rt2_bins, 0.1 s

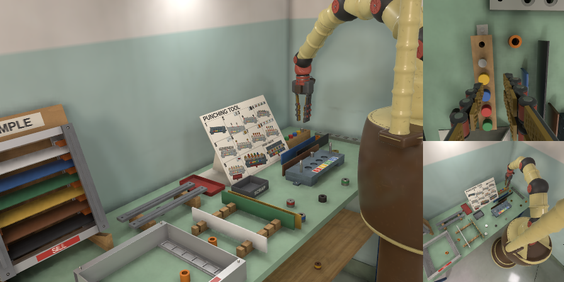R 784 -163 952, -1 1 -100, -94 -35 1, 30. Base. Camera -640 997 1483, 86 -40 -33, -44 -89 -7

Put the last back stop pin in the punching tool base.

0 133 125 124 128 128 128 198 128 128 128
